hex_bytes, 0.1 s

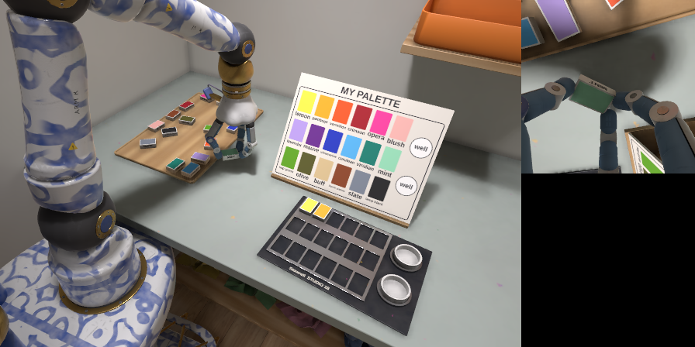R -37 485 665, 1 100 2, 94 -1 33, 32, tips 0 -45 146, 11 7 147, -11 7 147. Base. Camera 540, 2 64 77, 100 -4 0

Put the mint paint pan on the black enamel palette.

6F087A8017FA80E78CE0E800800800800800800800800800800800800
